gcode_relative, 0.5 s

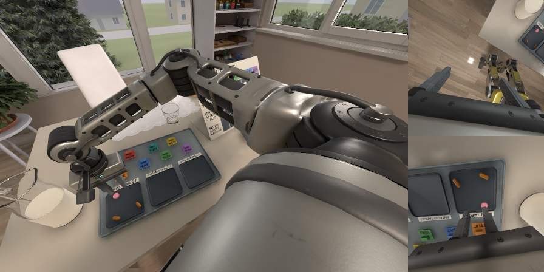R 423 -13 812, 0 0 -100, 23 97 0, 28. L 221 337 1107, 0 0 -100, 0 -100 0, 110. Base. Head -48 46. Camera 94 -60 1234, 47 -52 -72, -74 -67 0

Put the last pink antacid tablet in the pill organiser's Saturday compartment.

T1 G91 G1 X6.9 Y16.5 Z-20.0 A0.0 B0.2 C-0.9 S28.1
